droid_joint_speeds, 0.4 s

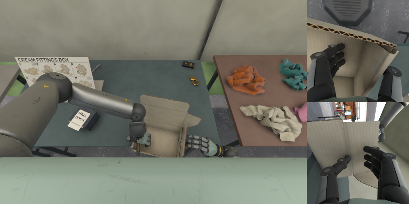R joints 8 47 -86 66 51 76 59, 286 -178 905, 20 96 20, -5 -19 98, 33, tips 0 -27 146, 23 22 147, 0 23 146, -23 23 147. L joints 65 17 -118 103 -64 -32 83, 313 81 823, 1 6 -100, 4 100 6, 67, tips 0 42 145, 23 -40 147, 0 -43 146, -23 -41 147. Torso joints 903. Base. Head 0 60. Camera 118 -1 1612, 50 0 -87, 0 -100 0

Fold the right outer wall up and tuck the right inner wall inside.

[0.96, 0.52, -1.13, 0.95, -0.72, -1.08, -0.83, 0.75, 0.000, 0.006, -0.002, 0.000, 0.000, 0.000, 0.000, 0.000, 0.000, 0.000, 0.000, 0.000, 0.00, 0.00, 0.00, 0.00, 0.00, 0.00, 0.00, 0.44, 0.000, 0.000, 0.000, 0.000, -0.003, 0.000, 0.000, 0.001, 0.002, 0.000, 0.000, 0.000, 0.001, 0.000, 0.000, 0.002, 0.00, 0.00]
